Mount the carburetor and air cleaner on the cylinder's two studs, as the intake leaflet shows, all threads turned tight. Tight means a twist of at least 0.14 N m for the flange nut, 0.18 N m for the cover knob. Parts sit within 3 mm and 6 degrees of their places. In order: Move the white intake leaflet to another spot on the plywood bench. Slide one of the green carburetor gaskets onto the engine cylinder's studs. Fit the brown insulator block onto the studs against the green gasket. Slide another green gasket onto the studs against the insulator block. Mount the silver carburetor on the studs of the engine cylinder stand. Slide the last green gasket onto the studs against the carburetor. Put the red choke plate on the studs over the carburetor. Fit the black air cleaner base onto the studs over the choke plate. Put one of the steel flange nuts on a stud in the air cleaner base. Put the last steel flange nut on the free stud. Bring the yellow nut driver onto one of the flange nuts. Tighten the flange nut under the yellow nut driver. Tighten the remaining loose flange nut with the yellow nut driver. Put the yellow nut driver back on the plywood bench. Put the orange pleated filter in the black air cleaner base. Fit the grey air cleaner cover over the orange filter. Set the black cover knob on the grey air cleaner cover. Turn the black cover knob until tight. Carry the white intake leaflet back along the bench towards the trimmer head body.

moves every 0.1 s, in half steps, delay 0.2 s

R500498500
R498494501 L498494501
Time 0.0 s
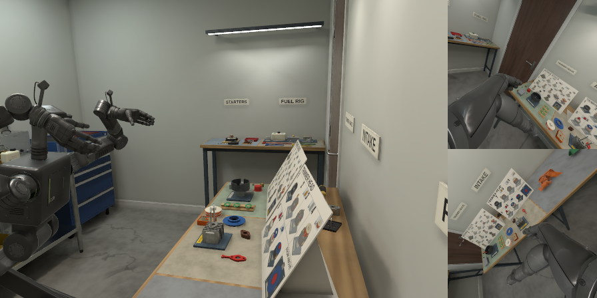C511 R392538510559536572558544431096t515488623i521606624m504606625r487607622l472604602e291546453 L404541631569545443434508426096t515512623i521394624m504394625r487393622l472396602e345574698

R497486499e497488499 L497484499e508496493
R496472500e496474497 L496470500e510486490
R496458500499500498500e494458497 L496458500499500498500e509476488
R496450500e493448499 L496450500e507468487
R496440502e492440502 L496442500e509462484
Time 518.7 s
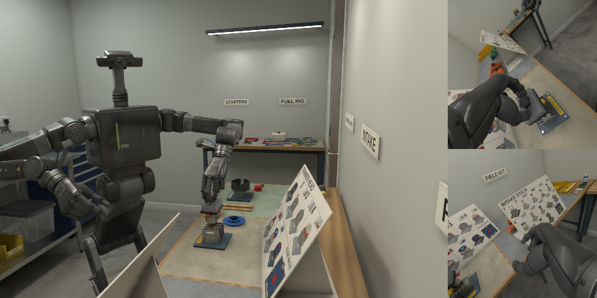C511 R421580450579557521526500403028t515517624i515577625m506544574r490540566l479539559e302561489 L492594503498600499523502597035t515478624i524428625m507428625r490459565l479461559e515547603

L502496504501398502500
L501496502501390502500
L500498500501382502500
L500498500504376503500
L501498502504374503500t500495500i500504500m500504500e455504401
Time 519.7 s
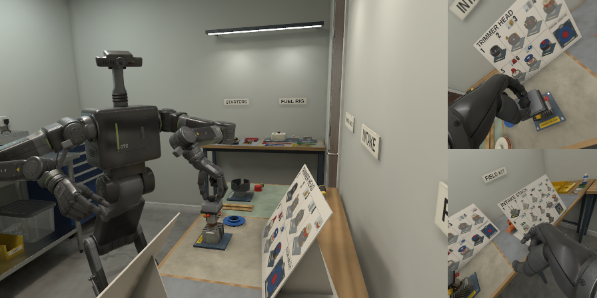C511 R421580450579557521525501403028t515517624i515577625m506544574r490540566l479539559e302562489 L492594502498600497401498514026t514474625i524434625m507432625r490459565l479461559e503549579

L502498504500532500500t502489497i499503499m499504498r500500497l500500497
L501500502499574498500t501488497m499505498l501500497
L501498502496610497500t501488497i499504499r500500497
L502498504496626497500t501487497i500505499m500504499r500500497l501499498
L501498502496626497500t501485496i500506498m500505498l501499498
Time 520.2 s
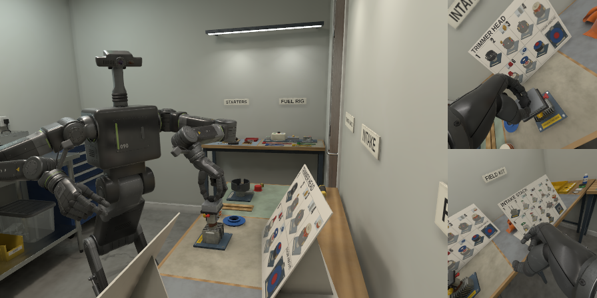C511 R421580450579557521526500403028t515517624i515577625m506544574r490540566l479539559e302561489 L492594503498600498412499548023t515472624i523435625m506434624r490459562l479461556e508548587

L501498502496620497500r500500497l500500498
L500498500496612500500t500484496i499508498m500506499l500500498
L500496500496606500500r500499497l500500498
L500496500495600498500t501485496l500499498
L498498501495596498500
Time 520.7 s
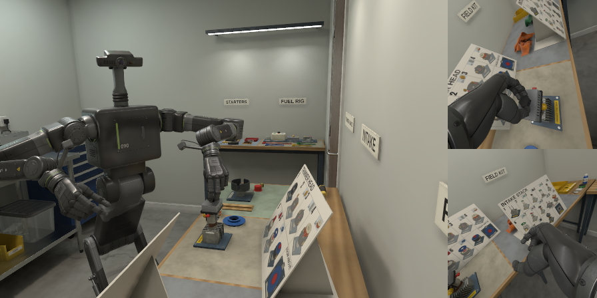C511 R421580450579557521526500403028t515517624i515577625m506544574r490540566l479539559e302561489 L493594503497600499488501599021t514471624i523435625m506435625r490459559l479460553e514549603

L498498501496594497500t502484495i499509497m500507497r499499498l500499499
L496498502497596499500e487512459
L496498502496602497500
L496498502496606497500e472500424
L497498504496614497500
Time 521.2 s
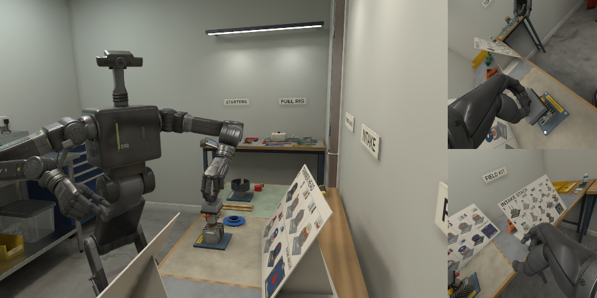C511 R421580450579557521525500403028t515517624i515577625m506544574r490540566l479539559e302561489 L493594503498600499561503579020t514471624i524435625m506437624r490458556l478459552e512551598

L497496504496622497500t502485496i499509498m501504499r500499500l500499499
L496496505497598499500t501493498i499504499m500502499
Lt500501500i499500500m499500500r500501500l500500501
Li500498500m499499500r500501500l500501501
L499498507t500501500i500497500m500497500
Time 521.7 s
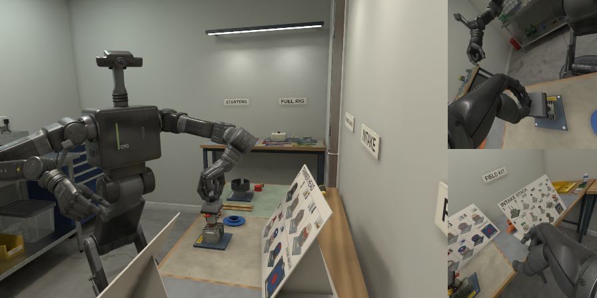C511 R421580450579557521525501403028t515517624i515577625m506544574r490540566l479539559e302561489 L492594502497600497599503513020t514472624i523436625m505437624r490457556l478458551e502550577

L501498506502498499500t500501500i501497500m501497500
L500500504502496499500t500502500i500496500m500496500
L500500504502468499500t500503500i500498500m500495500e522502531
L502500504502424499500
L503498505503392501500t501502499m500498500
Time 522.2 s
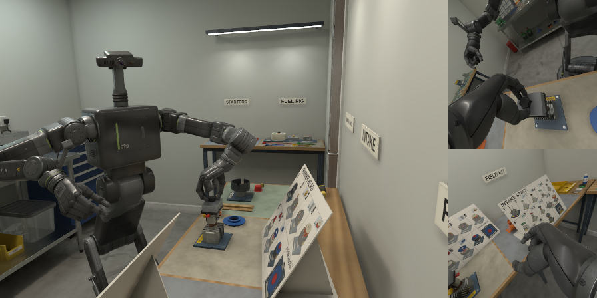C511 R421580450579557521525501403028t515517624i515577625m506544574r490540566l479539559e302562489 L492594502498600498597502524030t513476624i523431625m505431624r490458556l478459552e503550579

L502498508502382504500e551502609
L500496504500386504500t501501500i500499500r500501502l501500502e538486591
L499496503499396503500m501499501r500501504
L498496501499404503500r500501503
L496498502501408502500i500499501l500500502
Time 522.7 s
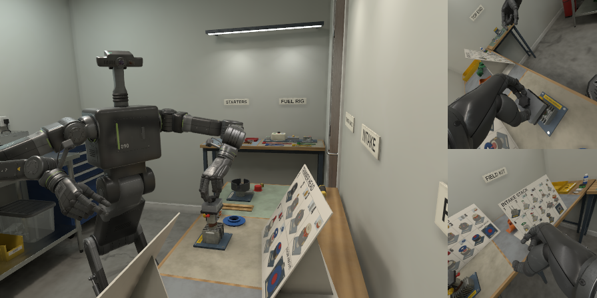C511 R421580450579557521526500403028t515517624i515577625m506544574r490540566l479539559e302561489 L493594503498600498549502587032t514478624i523430625m505430624r490459558l478459553e513549600

L499498503502410504500m500499500r500500502l501502503e503500510
L499498503502410504500i500499500l501502503e493538492
L502498504502398504500r500500502l501501504e486556474
L501496502501384502500r500500502l500501502
L501498502503374501500r500500502l500500502
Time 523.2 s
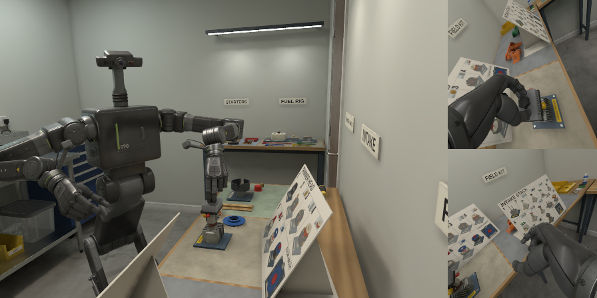C511 R421580450579557521525500403028t515517624i515577625m506544574r490540566l479539559e302561489 L492594503497600499477501597034t514478624i523429625m506428625r490460562l479461557e514552602

L500498500504372503500t501499500i500501500m500501500r500500504l500500502e463496408
L501498502504372503500t501496500i500504500m500505500
L501496502504376503500e447488399
L500498504504410500500t500496500i500504500m500505500e460484426
L500498504504454500500t500497500i500504500m500504500e479478461
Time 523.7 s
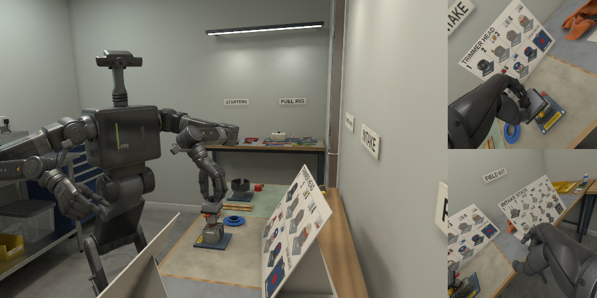C511 R421580450579557521525501403028t515517624i515577625m506544574r490540566l479539559e302561489 L492594502497600497405498532028t515475624i523432625m506432625r490460566l478461560e505553583

Lt500497500i500504500m501500500
L501498506500504500500t500497500i500499500
L500500504500540500500t500496499i500502499m500503498r500500499l501500499
L500500504499584498500t500491498i499505499m499507498r500500497l501500497
L500498504496616497500t501486496i499509498m499509497
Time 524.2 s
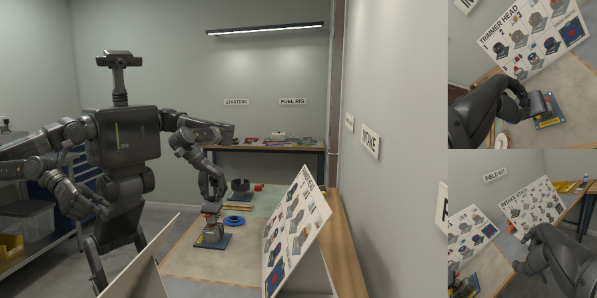C511 R421580450579557521526500403028t515517624i515577625m506544574r490540566l479539559e302561489 L492594503497600498402498519024t516472624i524433625m507433625r490460566l479461560e504550580

L501498506496626497500t500486496r500500497
L503498505496624497500t498485496i499507498m500508498r500500497l501500497
L503498505496620497500
L502496504495614498500t496487496r500500497
L504498503495606498500r500500497l500500498
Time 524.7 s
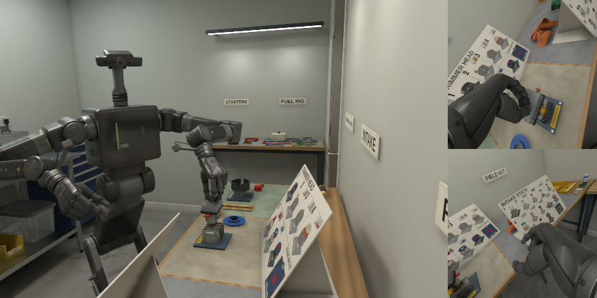C511 R421580450579557521526500403028t515517624i515577625m506544574r490540566l479539559e302561489 L492594503498600499459500591018t518469624i524437625m506435625r490460561l479461555e513551600

L504498503495598498500
L505498502496596497500t497488496i499505498r500499497l500500498
L504498500497596499500
L504498500497600499500t497489497i499505499l500499498
L504498500496608500500t497487496r499499499
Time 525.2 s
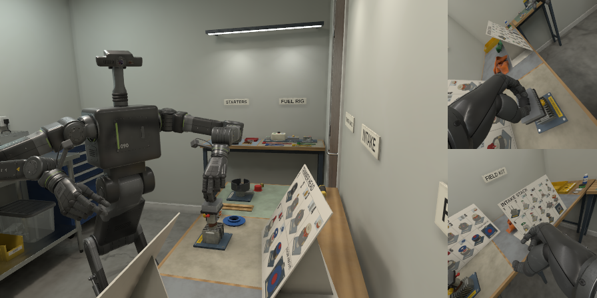C511 R421580450579557521526500403028t515517624i515577625m506544574r490540566l479539559e302561489 L492594503498600499538502592018t517469624i523437624m506435625r490459558l479461553e513552602

L504498500495614498500l500499499
L502498499495622498500t496487496r500499499l500499499e451484390
L502498499495616498500t496488496r500498499
L499496498497578499500t495489497m500507497l500499500e456470419
L499496498498536501500t495490497i500504499l500499500
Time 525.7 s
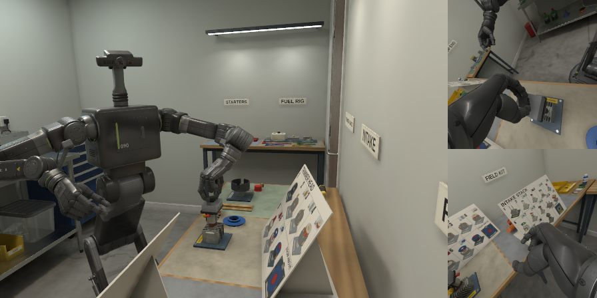C511 R421580450579557521525500403028t515517624i515577625m506544574r490540566l479539559e302561489 L493594503498600498596502527018t517469624i523437625m506435625r490458556l478459551e505552582

Lt495490497i500503499
Lm500506498
L501498502500500500500t496491497i499502499
hold
hold
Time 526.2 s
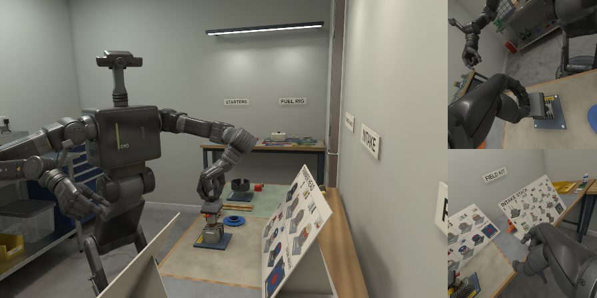C511 R421580450579557521526500403028t515517624i515577625m506544574r490540566l479539559e302561489 L493594503498600498599503511019t515470624i524437625m506435626r490457556l478458551e502550577

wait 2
L499498498t498495499i500501500m500504499
L498498496t500499500i500501500m500501500
L498498496498498501500t500501500i500499500m500499500
Lt500501500i500498500m500498500
L499498498498496501500t499502500i500497500m500497500
L497498499500488500500t499503500i500497500m500497500
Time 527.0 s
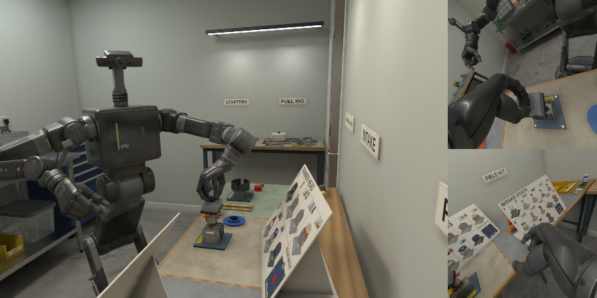C511 R421580450579557521526500403028t515517624i515577625m506544574r490540566l479539559e302561489 L493594503498600498599503512021t516471624i524436625m507434626r490457556l478458551e502550577

L497498499500450500500t499506500i499494500m500495500r500501502l500501501
L500498500501410502500t498506500i499494500r500502506l501502505
L503496505502386504500t498506500i500496500r500501504l500501504e555512609
L501496506502384504500t499502500m500500499r500503504l501501506
L498496505502388504500t500499500r500502504l501501504
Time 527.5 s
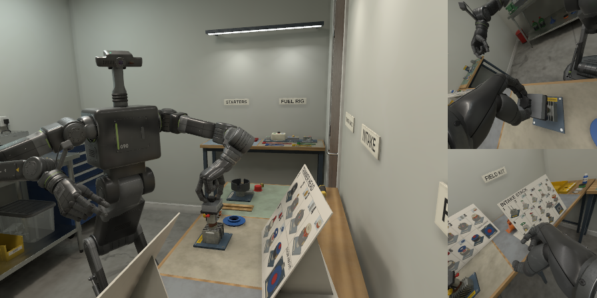C511 R421580450579557521526501403028t515517624i515577625m506544574r490540566l479539559e302561489 L492594502498600498588502548034t515478624i523429625m507428626r490459560l478460554e509553590

L496496502499398503500
L498496501499404503500
L498498501501406502500r500500502l500500501e506498519
L499498503502402504500e499512503
L499500503502398504500r500499501
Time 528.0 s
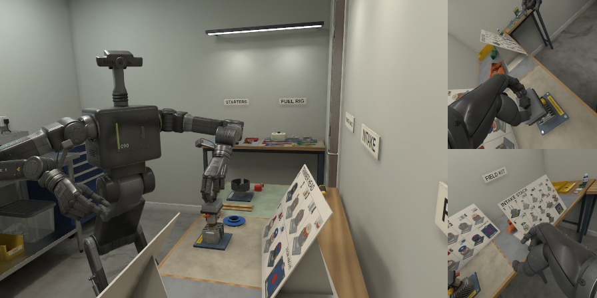C511 R421580450579557521526500403028t515517624i515577625m506544574r490540566l479539559e302561489 L492594503498600498522502598034t515478624i524429625m507429625r490461564l479461559e514549604

L503496501501392502500r500499501
L501498502501386502500
L503498501504378503500
L501498502504374503500t500497500i500503500m500504500e459498404
L501498502504372503500t500496500i500504500
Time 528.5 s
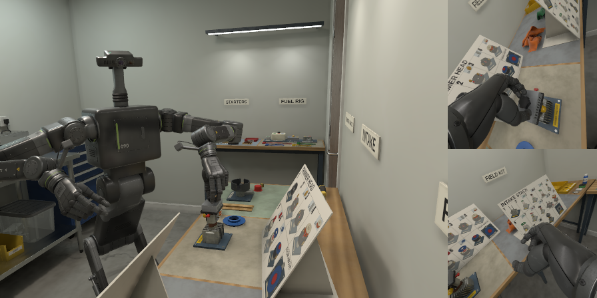C511 R421580450579557521525500403028t515517624i515577625m506544574r490540566l479539559e302561489 L492594503497600497441500580034t515478624i524429625m507429625r490460566l479461559e511552595

L502498504504388500500m500504500e451488411
L500498504503432501500t500496500i500504500m500505500
Lt500501500i500504500m499500500e487482477
Lm500499500
L502498504500520500500t501496499i499500500m500502499r500500499
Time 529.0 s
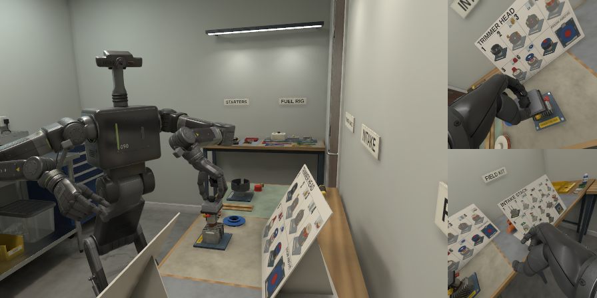C511 R421580450579557521525501403028t515517624i515577625m506544574r490540566l479539559e302561489 L492594502498600497401498513026t515474624i524433625m507433625r490460566l479461559e503551579

L502500504500562500500t501490498i499502499m500505498r500500497l500500498
L499498503499602498500t501491499i499501500m500505499l501500497
L500498504496624497500t500491498i500502499m500504499r500500497
L500498504496628497500t500490498i500503499m500505499r500500497l501499497
L502498504496622497500t500488497i500504499m500506498r500500497
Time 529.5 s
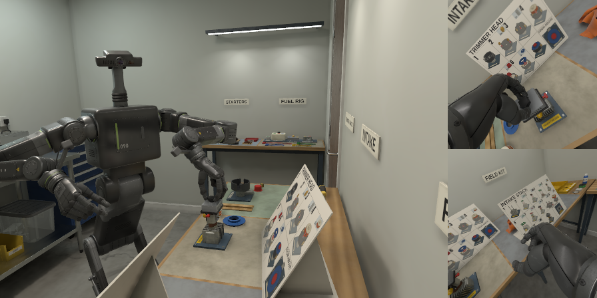C511 R421580450579557521526500403028t515517624i515577625m506544574r490540566l479539559e302561489 L492594503497600499415499553024t516473624i523435625m506434625r490460563l479461557e509550590

L501498502496618497500t500487497i499505499m500507498r500500497l500500498
L500498500495610498500t500486496i499506498m500508497r500500497l500500498
L500496500496602500500t500485496l500500498
L500496500496596500500t500484495i499507498m500509497r500499498l500499498
L500496500495594498500r500499498l500499498
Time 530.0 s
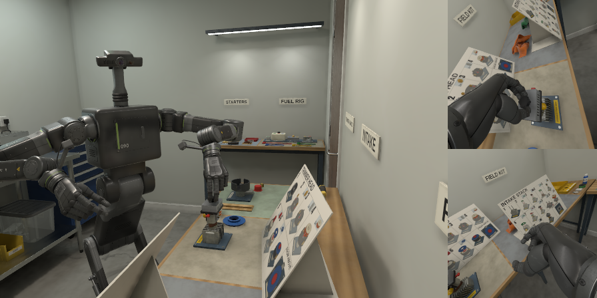C511 R421580450579557521526500403028t515517624i515577625m506544574r490540566l479539559e302561489 L492594503498600499494501600022t516472624i523436625m506435625r490460559l479460554e514551604

L500498500495594498500
L498498501496600497500
L498498501496608497500m500507497r499499499l500499499
L498498501496616497500e460494401
L498498501497624499500
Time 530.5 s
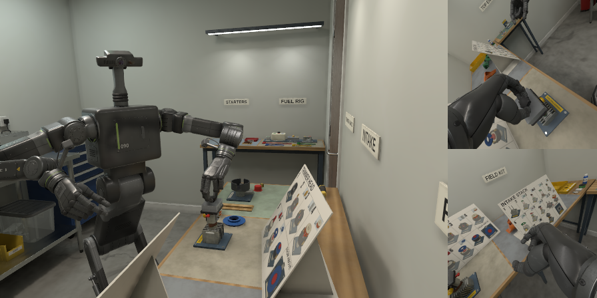C511 R421580450579557521525500403028t515517624i515577625m506544574r490540566l479539559e302561489 L493594503498600498566503575021t515472624i523436625m506436625r491459557l478459551e511554595

L496496502497602499500r500498499e447466395
L496496502499562498500
hold
hold
hold
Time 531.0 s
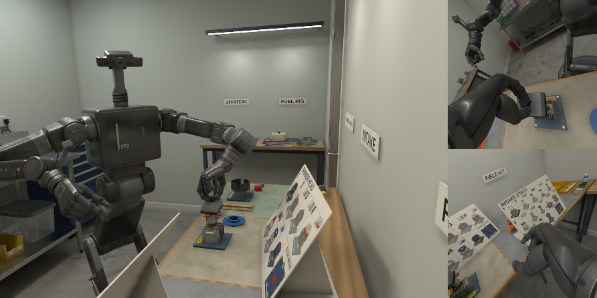C511 R421580450579557521525501403028t515517624i515577625m506544574r490540566l479539559e302561489 L493594503497600498599503512021t516472624i523436625m507436625r490457556l478458551e502549577

Lt499488497i499505499m499505498
L497498504502498499500t500496499i500502499m500502499
Lt500501500i500499500m500499500
L497498504500496500500t500501500m501498500
L499498503500496500500t500501500i500498500m500498500
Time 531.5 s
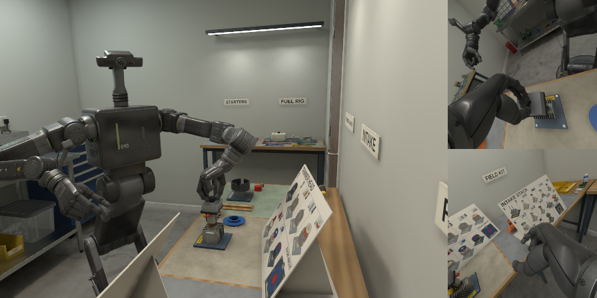C511 R421580450579557521525500403028t515517624i515577625m506544574r490540566l479539559e302561489 L492594503498600498599503512024t516475624i524435625m506435625r490457556l478458551e502549577

L499498503500488500500t500501500i500497500m500497500
L499500503503452501500t500502500i500496500m500497500
L500500504503412501500
L501498506504388503500e554510607
L501496506502382504500m500498500r500501501l500500501
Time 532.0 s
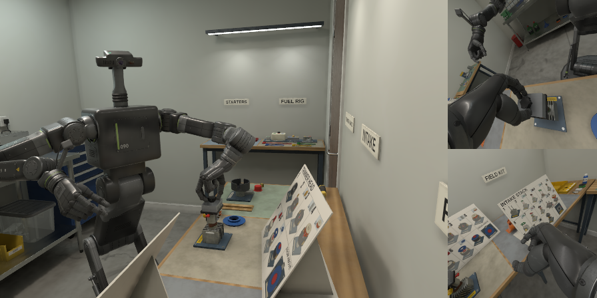C511 R421580450579557521526501403028t515517624i515577625m506544574r490540566l479539559e302561489 L492594502498600499592502539031t516477624i523431625m507432625r490457556l478458551e506552585

L500496504500390504500t499500500i500499500m500498500r500502504l500502504
L499498503499400503500i500498500m500498500l500501503
L498496501501406502500r500502507l501502505e516468541
L496498502502408504500r500501505l500500503e508484523
L499498503502408504500r500500504l500500503e499512503
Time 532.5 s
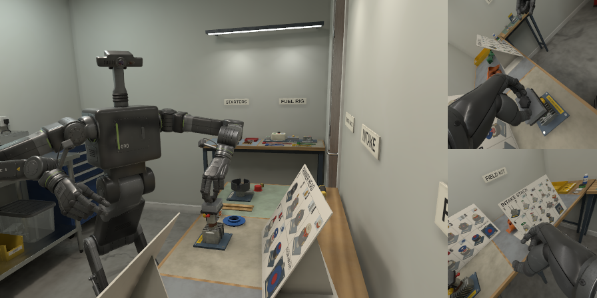C511 R421580450579557521526500403028t515517624i515577625m506544574r490540566l479539559e302561489 L492594503498600498523502597033t516478624i523429625m507429625r490460562l478460555e514549603

L499500503502404504500r500500502l500500502e489548483
L504498503503392501500r500500502e482548462
L501496502501398502500i500499500r500500502
L503494501500434500500l501500501
L501496502500472500500
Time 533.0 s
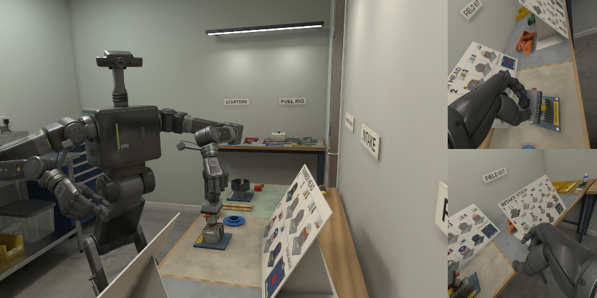C511 R421580450579557521526500403028t515517624i515577625m506544574r490540566l479539559e302561489 L492594503497600498447501585034t515478624i523429625m507429625r490460565l478460558e512555599

hold
Ll500501501
hold
hold
Lt500496500i500502500m500504500
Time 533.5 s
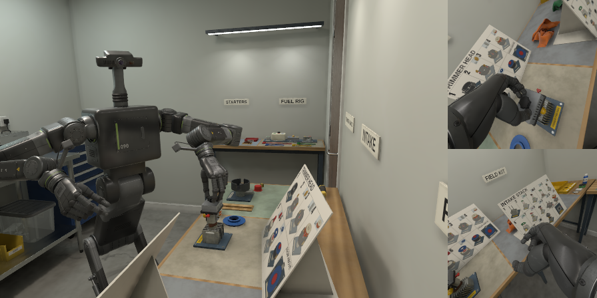C511 R421580450579557521526500403028t515517624i515577625m506544574r490540566l479539559e302561489 L492594503497600498442501581034t515478624i523428625m507429625r490460566l479461559e511555597

Lt500491500i500508500m500509500
Lt500491500i500510500m500506500
Lt500501500i500506501m499500500
Lt500495498i500497500m499501499r500500499
Lt501488497i499499499m499505498r500500497l501500498
Lt501487497
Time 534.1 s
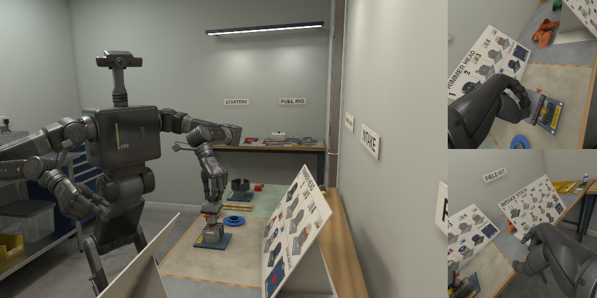C511 R421580450579557521526500403028t515517624i515577625m506544574r490540566l479539559e302561489 L492594503498600498442500582026t515475624i524435626m506433625r490460566l478461559e511555597

Lt500491498i500500499m500504499r500500497l501499497
L503498501500512500500t501491498i500501500r500500497
L503498501499542498500t501489497m500505498l501500497
L503498501499572498500t501488497i500503500m500506498r500500497l500500498
L501498502497590499500t500486496i500503499m500507498l500500498
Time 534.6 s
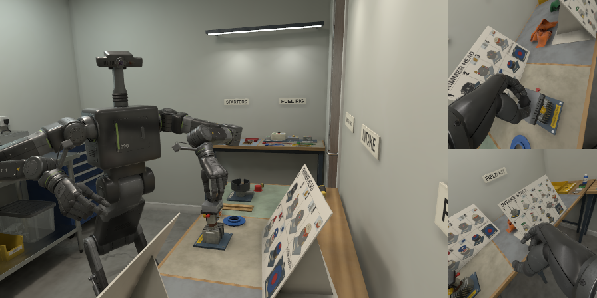C511 R421580450579557521526500403028t515517624i515577625m506544574r490540566l479539559e302561489 L492594503498600498455500590023t516472624i523434625m506434625r490460561l479461555e512555598

L500498500497592499500r500500497l500500498
L500498500496592500500t500484496i499505499m500508498l500499498
L500498500495592498500r500499498l500499498
L500498500495592498500
L498498501496592497500t500484495r499499499l500499499
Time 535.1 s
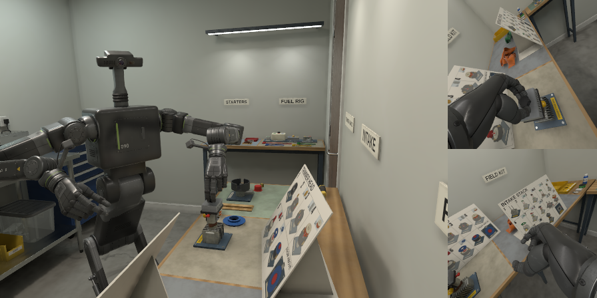C511 R421580450579557521526500403028t515517624i515577625m506544574r490540566l479539559e302561489 L492594503498600498520502598022t516472624i523435625m505435625r490460558l479460552e513555603

L498498501497592499500
L498498501499592498500r499499499l500499499
L497498499499592498500e468488422
L496498502498594496500
L495498503499594498500t500485496i500507498m501508497r500499499
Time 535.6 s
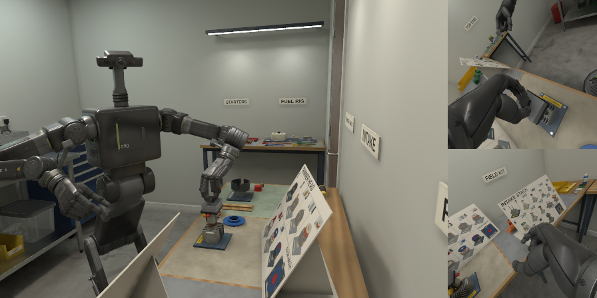C511 R421580450579557521525500403028t515517624i515577625m506544574r490540566l479539559e302561489 L493594503498600498581503559020t516470624i523434625m505436625r490458557l478458551e509556591

L496498505499580498500
L497498506500550500500
hold
L498498508
hold
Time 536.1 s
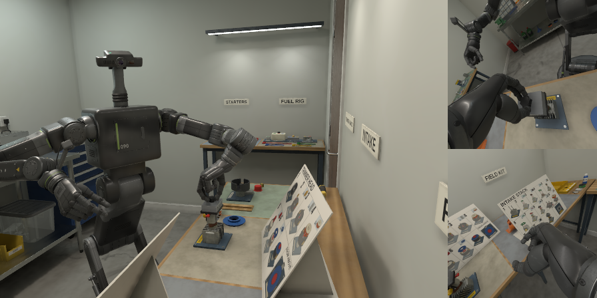C511 R421580450579557521525501403028t515517624i515577625m506544574r490540566l479539559e302561489 L492594502497600497599503512020t516471624i524435625m506437625r490457556l478458551e501552577

L500498504500500500500
hold
hold
hold
L499498503500500500500
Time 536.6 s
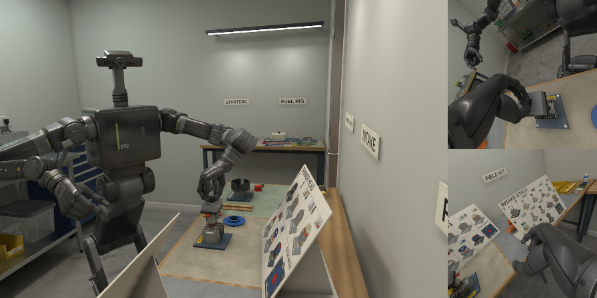C511 R421580450579557521526500403028t515517624i515577625m506544574r490540566l479539559e302561489 L493594502497600497599503512019t516470624i524435625m506437625r490457556l478458551e501552576

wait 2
Lt498484495
hold
L500498504t499491498i499504499m500503499
L498498508502500499500t500499500i500501500m500501500
Lt500501500i500499500m500499500
L498500508502498499500t500501500i500498500m500499500
Lt500501500i500497500m500498500
L499500507500496500500t501502500i500497500m500497500
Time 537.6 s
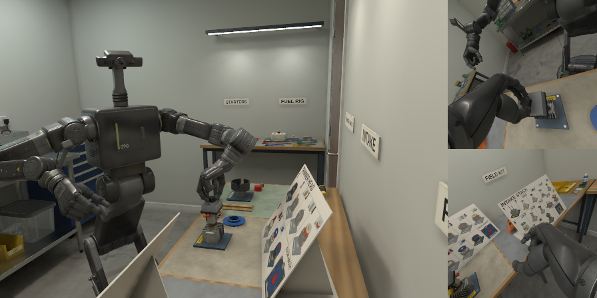C511 R421580450579557521525501403028t515517624i515577625m506544574r490540566l479539559e302561489 L492594502497600497599503512023t516473624i524434625m506436625r490457556l478458551e501553577

L501498506500476500500t500504499i500496500m500493499r500502502l500501501
L502498504503436501500t500505499m500492499r500502506l501502505
L502498504504400503500t500504500m500495500r500500505l500501504
L500498504502382504500t500501501i500499501m500499501r500500504l501502504e550518607
L500496504500382504500t500500501r500500502l501502503
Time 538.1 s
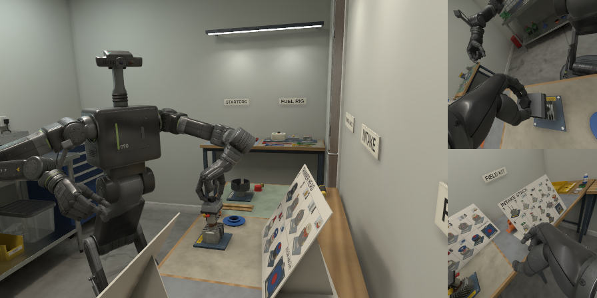C511 R421580450579557521526500403028t515517624i515577625m506544574r490540566l479539559e302561489 L493594503498600499589502545035t515478624i524429625m506427625r490459561l478460555e506556586

L497496504499390503500m500501500r500500502l501501503
L498498501499400503500r500500502
L498496501499430503500r500500502
L498496501499464503500r500500502l500500502
hold
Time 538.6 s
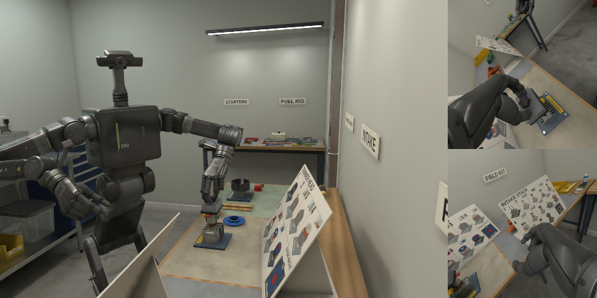C511 R421580450579557521526500403028t515517624i515577625m506544574r490540566l479539559e302561489 L492594503498600498526503596035t515478625i524428626m506428625r490459564l479461558e513556603

Lr500500501
Lr500501501
hold
hold
L502498504
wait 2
L500500504
